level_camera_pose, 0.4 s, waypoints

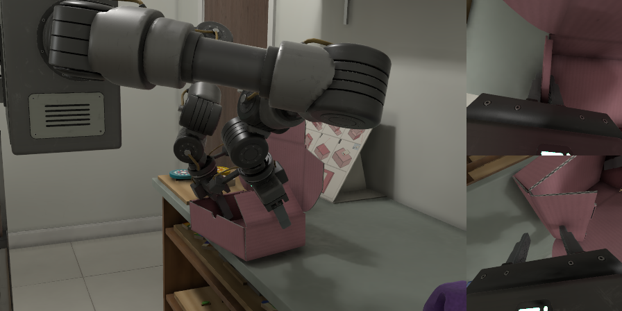R 97 355 1081, 35 79 50, -38 -37 85, 59. L -10 438 1313, 41 89 21, 42 2 -91, 12. Camera 1264, 0 22 98, 100 -2 0
R524589520535579550462463585059 L497610578541589521542502409012

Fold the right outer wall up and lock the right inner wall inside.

R521597527538582543461472588053 L497610578542588521541502409007
